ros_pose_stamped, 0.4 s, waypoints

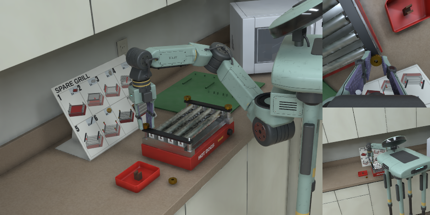R 668 89 135, 0 0 -100, 66 75 0, 26. Base. Camera 33 1466 894, 35 -84 -42, -93 -35 -7
pose: {position: {x: 0.6680, y: 0.0887, z: 0.1348}, orientation: {x: 0.354, y: 0.935, z: 0.000, w: 0.000}}
gripper: {position: 0.0256}
base: {forward: 0.0000, left: 0.0000, turn_left: 0.000}

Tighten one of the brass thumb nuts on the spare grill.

pose: {position: {x: 0.6675, y: 0.0884, z: 0.1353}, orientation: {x: 0.696, y: 0.718, z: 0.001, w: 0.000}}
gripper: {position: 0.0398}
base: {forward: 0.0005, left: 0.0003, turn_left: -0.001}
